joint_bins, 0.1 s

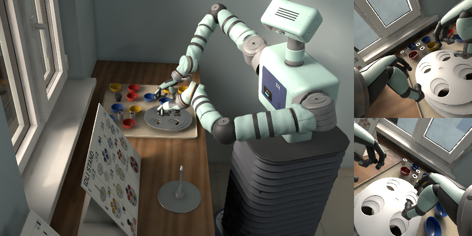R joints 71 102 -94 130 35 -36 117, 435 -338 92, 10 30 -95, 97 -24 2, 26, tips 13 12 91, 13 66 92, 5 36 63. L joints 84 3 -75 80 58 -79 115, 447 -232 92, -7 -29 -95, -97 25 -1, 27, tips 13 -12 90, 13 -66 91, 5 -37 62. Torso joints 222. Base. Camera 842 1094 1070, -25 -77 -58, -96 28 5

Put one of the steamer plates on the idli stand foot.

122 127 129 124 116 133 137 84 128 128 128 128 128 128 128 128 128 135 121 120 113 131 143 125 83 128 128 128 128 128 128 128 128 128 127 128 128 128
